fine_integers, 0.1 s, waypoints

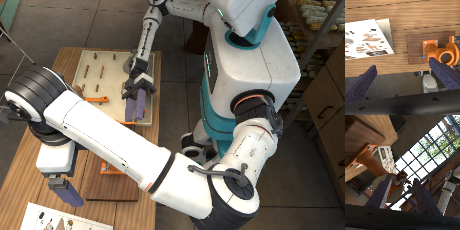R 384 100 159, 1 100 0, -64 1 77, 51. L 470 350 311, 0 0 -100, 4 -100 0, 128. Base. Camera 305 577 835, -6 -59 -80, -100 2 6
38432,10040,15888,-6409,18203,18136,5130,47016,35033,31075,-31383,-622,43,12800,0,0,0

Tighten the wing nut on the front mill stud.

38384,10005,15894,-6434,18181,18140,4652,47103,35017,31057,-31460,-623,39,12800,0,1,-4
